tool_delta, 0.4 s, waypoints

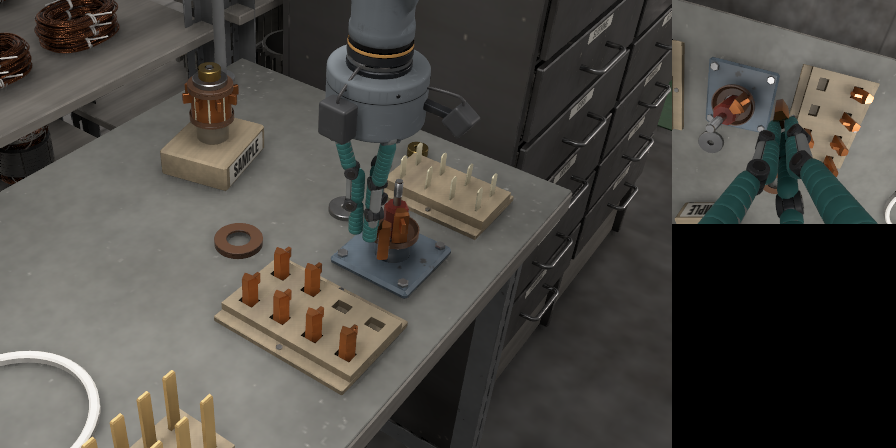R 58 587 737, 0 100 0, 35 0 -94, 6. Camera 689, 3 62 78, 100 -4 0

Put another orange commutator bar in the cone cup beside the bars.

R507491502500499406494
